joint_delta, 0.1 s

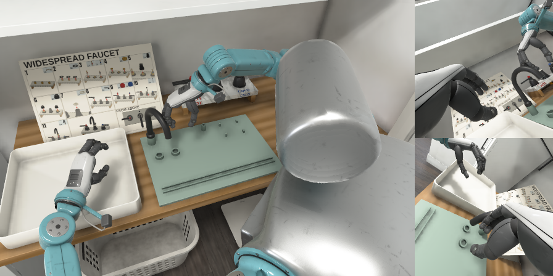R joints 97 45 -69 117 74 -77 36, 507 -120 154, 0 0 -100, 82 58 0, 38, tips 16 20 124, 21 73 125, 4 73 125. L joints 48 42 -34 98 126 -29 -57, 588 109 148, 35 -78 -52, -37 39 -84, 40, tips 15 -19 124, 21 -75 125, 4 -74 125. Torso joints 231. Base. Camera 81 375 709, 40 -60 -69, -82 -57 2

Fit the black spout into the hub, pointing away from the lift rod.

R503470495493487493521499t500500500i500499500m500500500 L500500500500500500500501t500501500i500500500m500500500 B500500500
